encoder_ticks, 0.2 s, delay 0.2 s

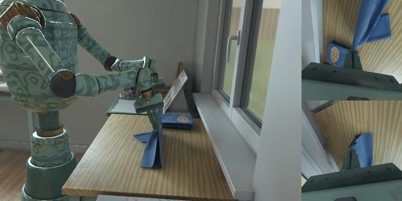R joints 45 31 -54 88 67 -96 -18, 535 -202 187, 32 1 -95, -95 1 -32, 4. L joints 42 24 -46 86 63 -102 -19, 539 182 186, 32 0 -95, -95 0 -32, 4. Torso joints 472. Base. Camera 553 -1169 551, -4 96 -26, 100 5 4
2565,2399,1436,3047,2815,954,1848,4,2524,2322,1519,3022,2765,893,1831,4,472,0,0,2048

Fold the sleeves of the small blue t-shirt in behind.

2558,2389,1431,3021,2781,993,1826,2,2520,2316,1513,2994,2734,938,1806,0,472,0,0,2048
